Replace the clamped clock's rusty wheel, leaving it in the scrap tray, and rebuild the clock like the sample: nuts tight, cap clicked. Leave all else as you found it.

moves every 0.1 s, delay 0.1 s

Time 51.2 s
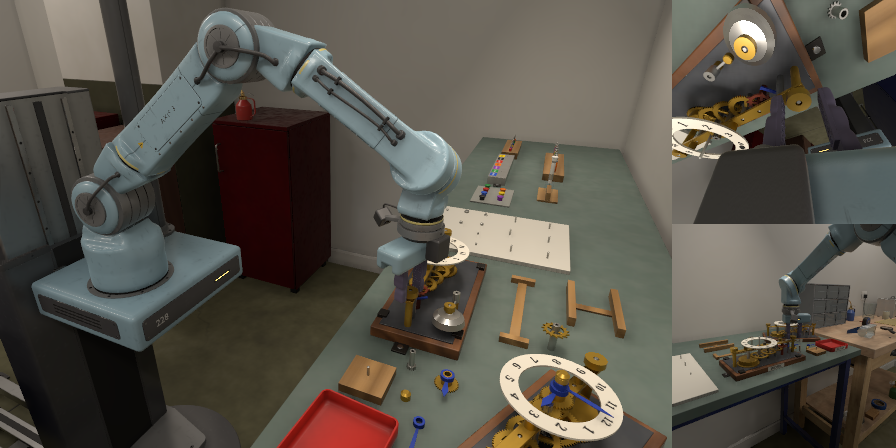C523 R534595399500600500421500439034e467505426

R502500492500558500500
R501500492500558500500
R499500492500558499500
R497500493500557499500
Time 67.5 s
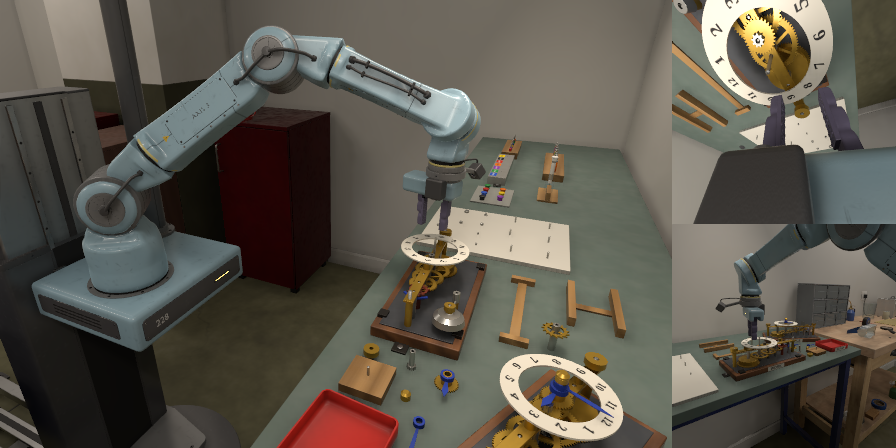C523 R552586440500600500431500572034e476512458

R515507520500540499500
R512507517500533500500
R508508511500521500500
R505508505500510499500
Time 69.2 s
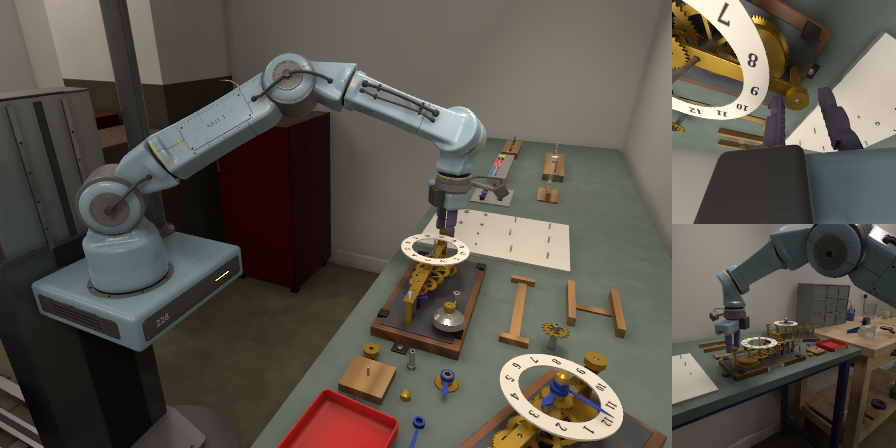C523 R559595449500600499484501599034e482524468

R500500500501500500466
hold
hold
hold
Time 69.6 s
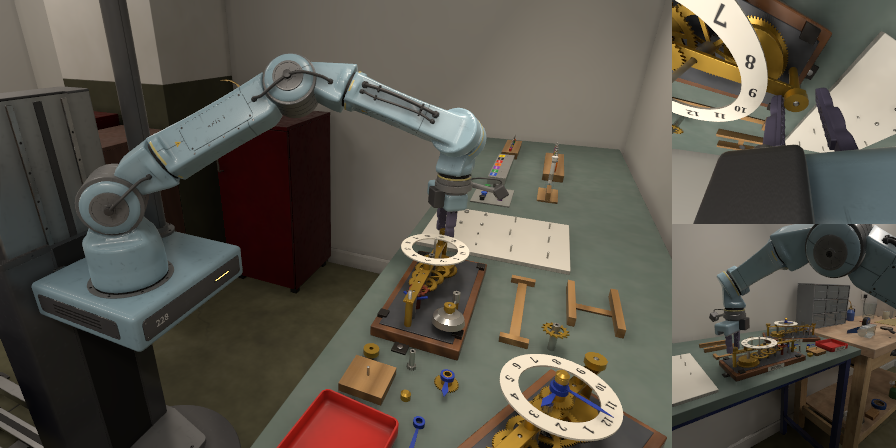C523 R559595449500600500484500599027e482524468

hold
R500500500
hold
hold
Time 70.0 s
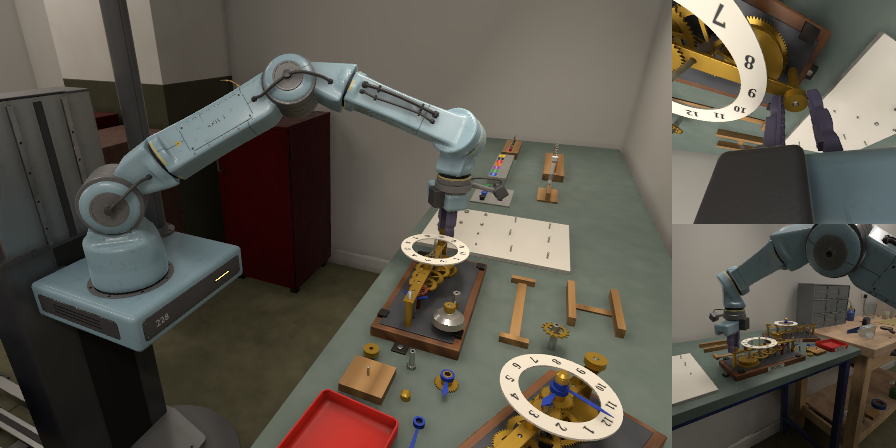C523 R559595449500600500484500599023e482524468

R503500501499476500500
R505500502499452501500
R505500503500442501500
R504501504500442501500
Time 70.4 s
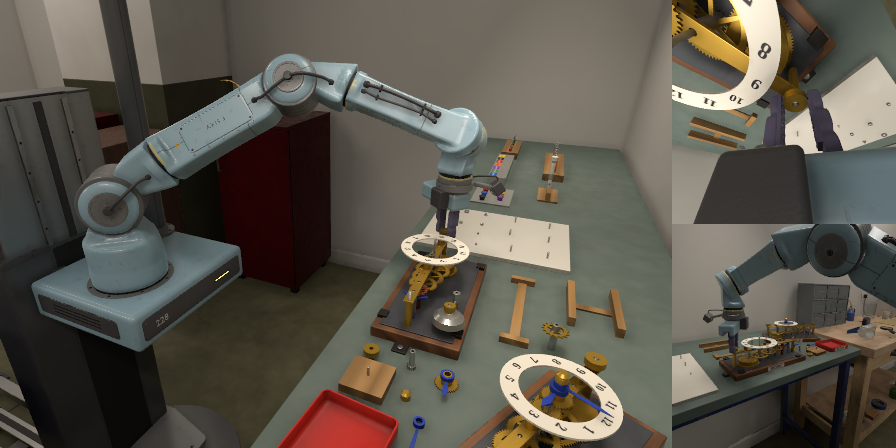C523 R560595450500600500451500587023e482524466

R503501505500442500500
R502501506500441501500
R501501506500442501500
R500501506500442501500
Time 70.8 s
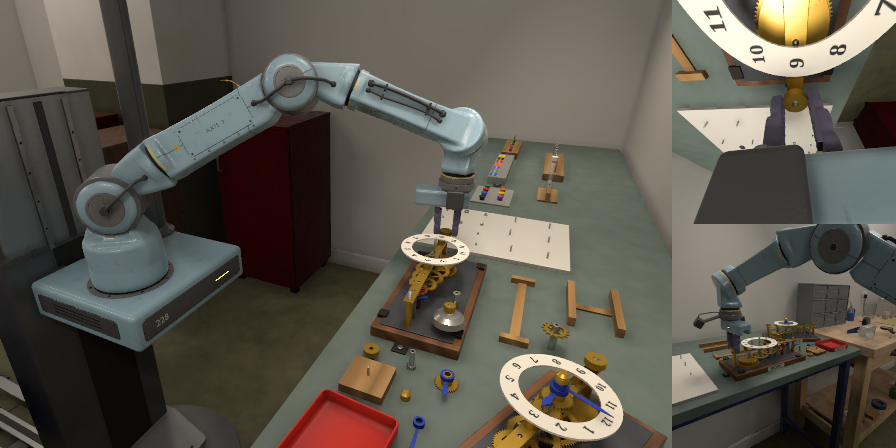C523 R561595452500600500402500519023e483523460

R498501505500442501500
R497501505500443501500
R496501504499442501500
R495501503499441501500
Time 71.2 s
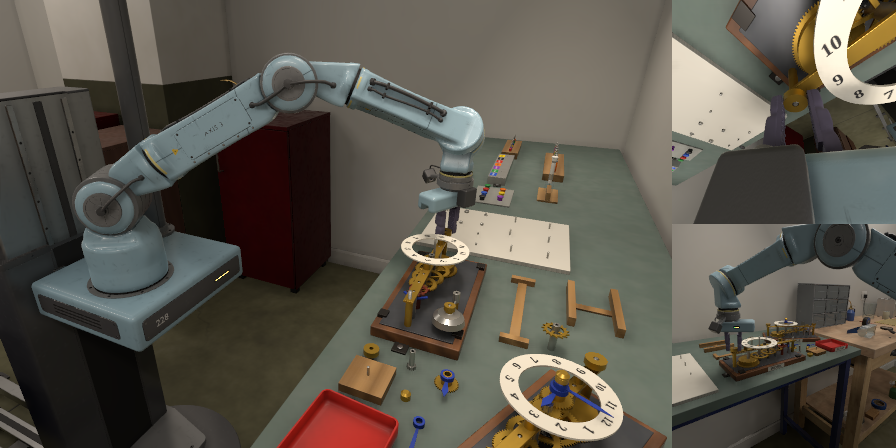C523 R561595454500600500422500438023e482521455

R495501502499443501500
R494501501499443501500
R494501499500443501500
R494501498500444501500
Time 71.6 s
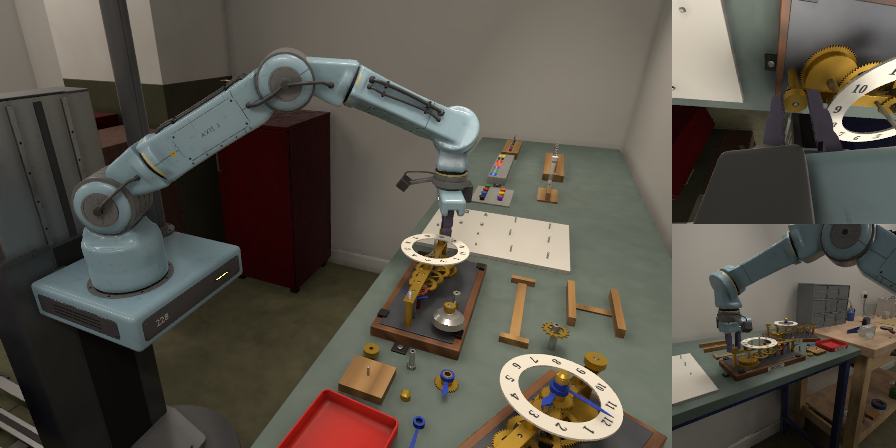C523 R558595455500600500497500400023e481519450

R495501497500444501500
R496502496500445501500
R496502496500445501500
R497502495500446501500
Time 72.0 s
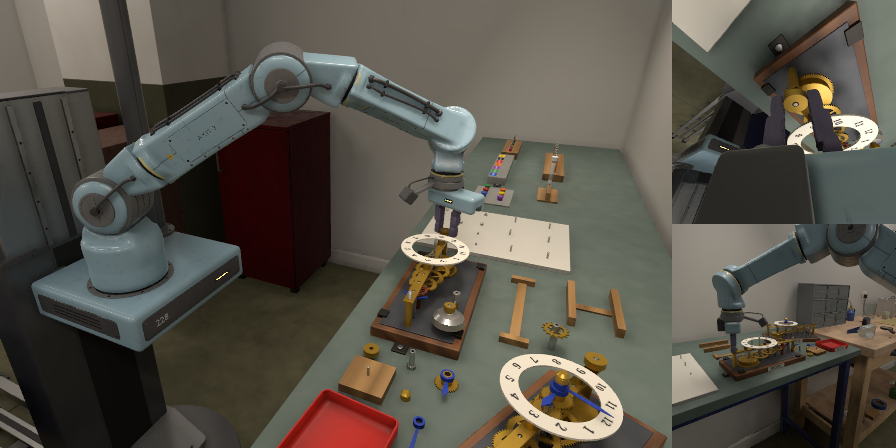C523 R556595455500600500572500431023e480518443

R498502495500448501500
R499502494500448501500
R501502495500448501500
R502502495500448501500
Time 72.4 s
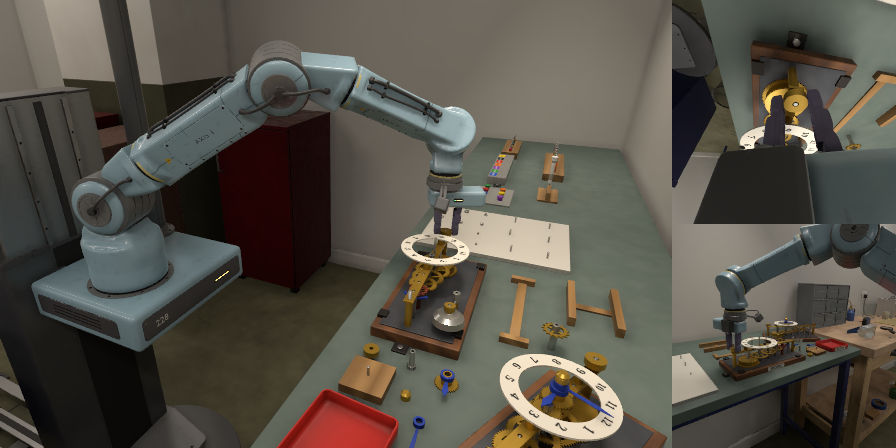C523 R555595452500600500600500503023e479518437

R502502496500454501500
R501502497500473501500
R501502499500491501500
hold
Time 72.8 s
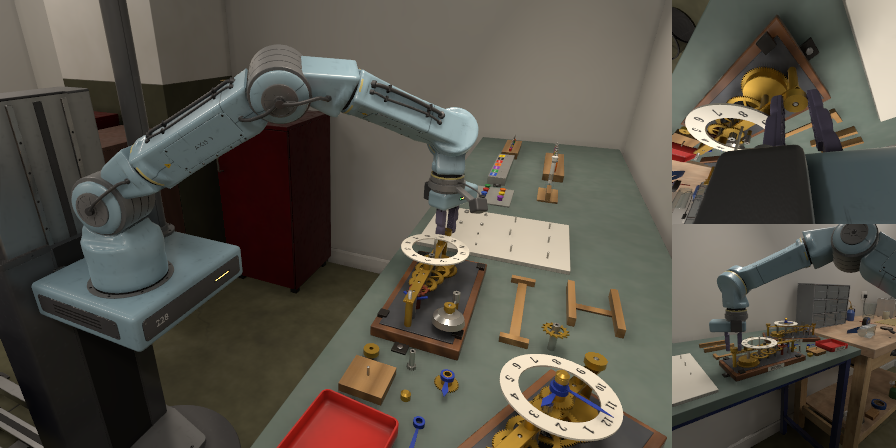C523 R556595451501600500579500561023e480519433

R500502500
R500502500500501500511
R498502498
R497502498500505501500
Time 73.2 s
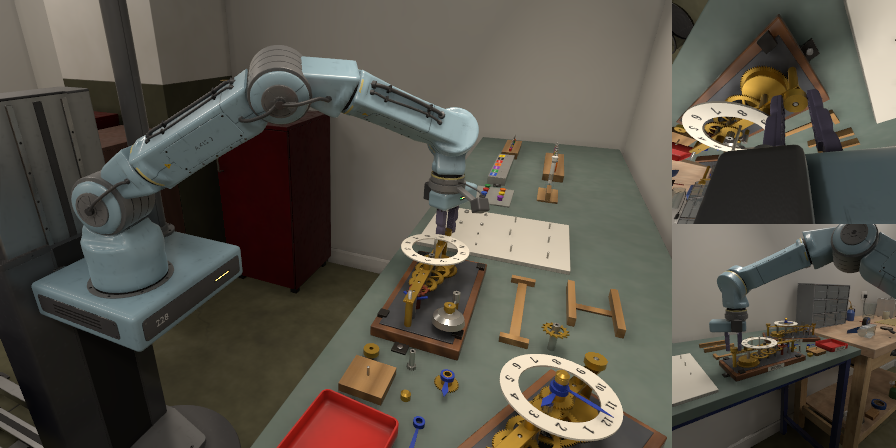C523 R556595451501600500578499562024e480520433

R496500501500523500500
R497500505500542500500
R498499507500550500500
R499499508500551500500
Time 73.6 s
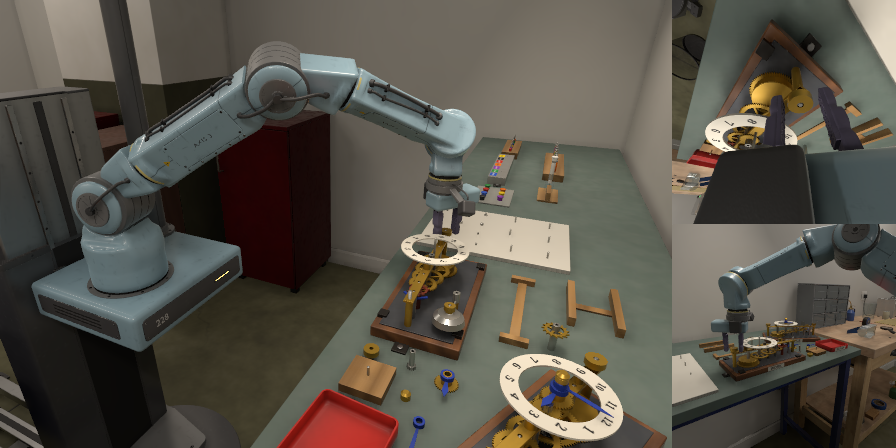C523 R554595451500600500594500533034e479518435

R500500507500553499500
R502500507500553499500
R504500507500554500500
R505500506500555500500
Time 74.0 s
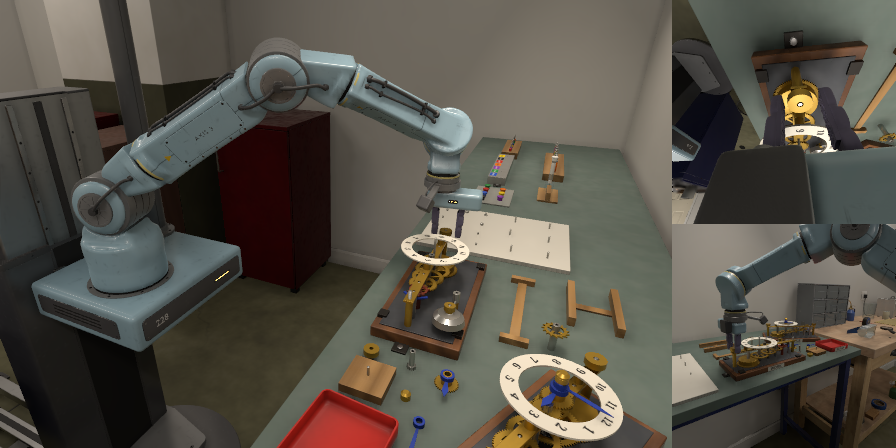C523 R555595454500600500591500458034e479516441

R506500505500555500500
R507500504500555500500
R507500502500555500500
R508500500500557499500
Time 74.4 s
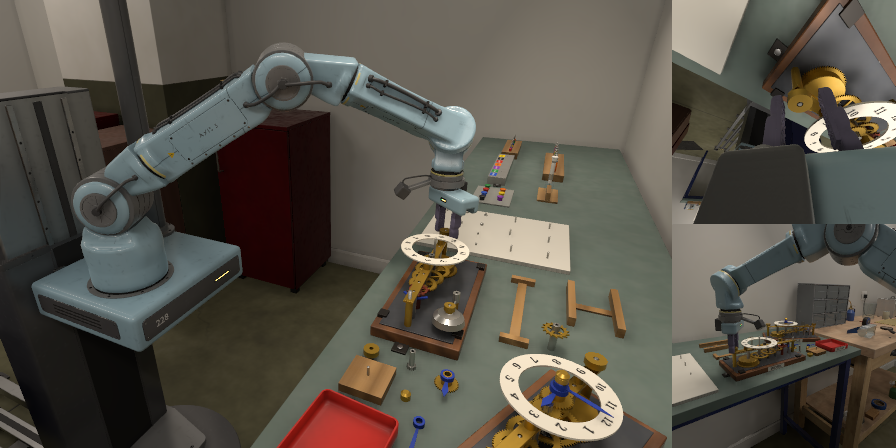C523 R557595456500600500531500405034e480518448

R508500499500558499500
R507500498500558500500
R506500495500558500500
R506500494500558500500
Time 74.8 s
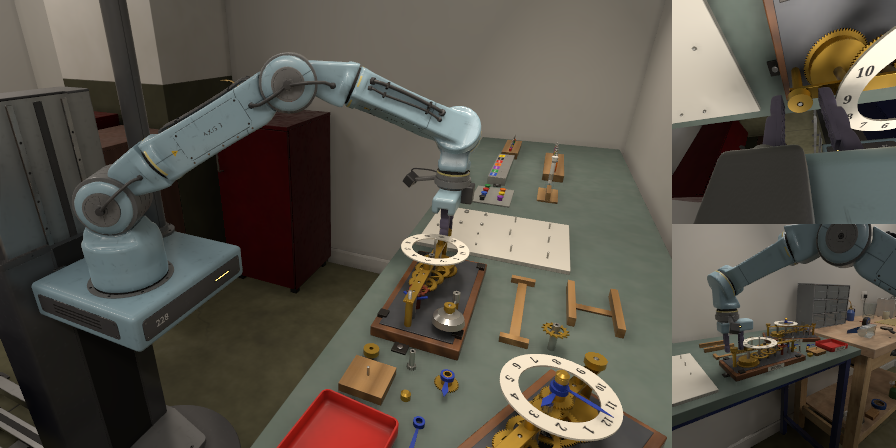C523 R560595456500600500448500415034e482521454

R505500493500557499500
R503500493500557499500
R501499492500557499500
R499500492501559500500e500501505
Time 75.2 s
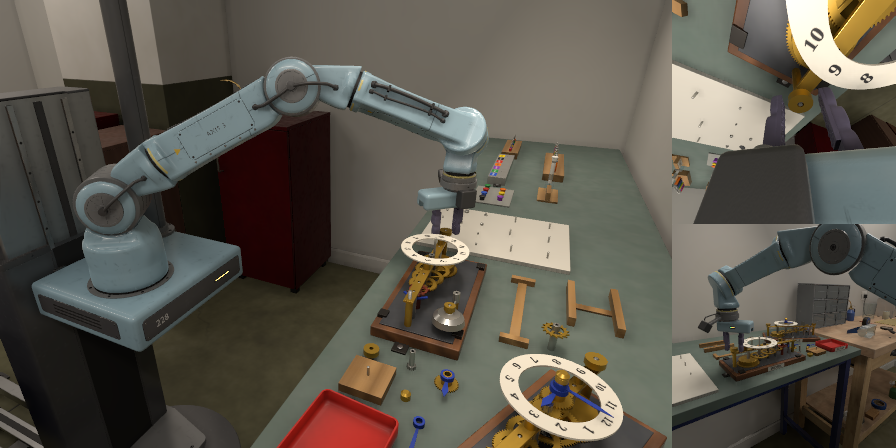C523 R562595453500600500401500484034e483524459

R497500492501558500500e499500506
R496500492500557499500e498499509
R494500495500557499500
R493500496500558500500
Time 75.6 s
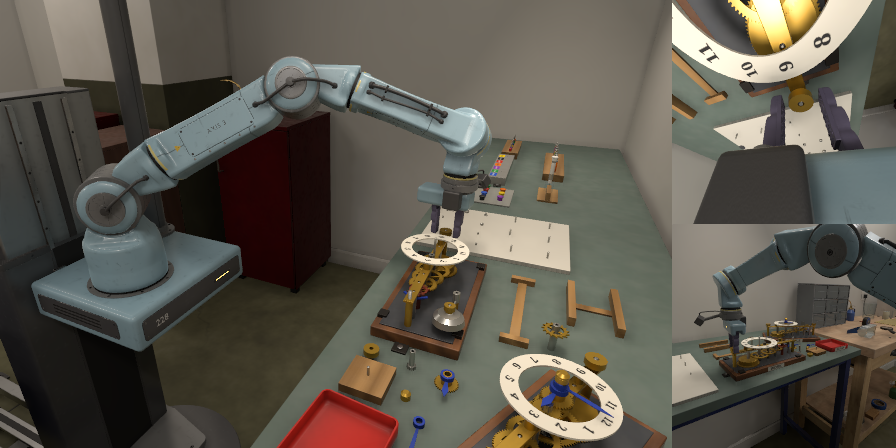C523 R561595450500600500425500566034e483524462

R494499497500551500500
R496500501500529500500
R498500503500510499466
R499500502
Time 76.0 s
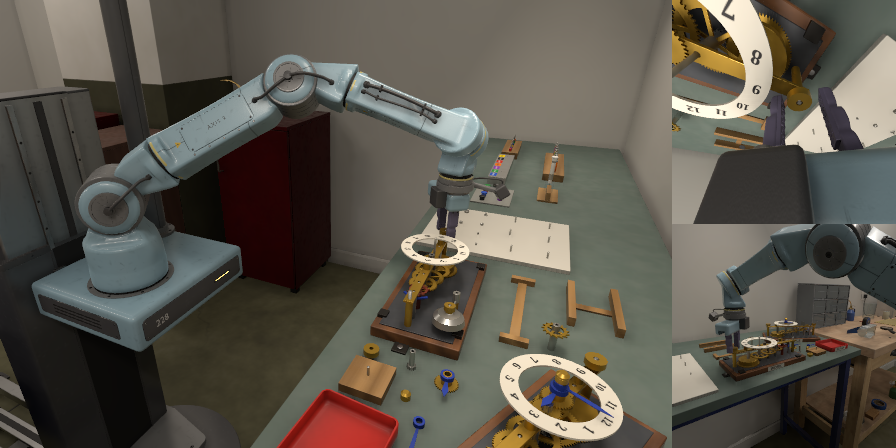C523 R559595449499600500483500599034e482524467

hold
hold
hold
hold
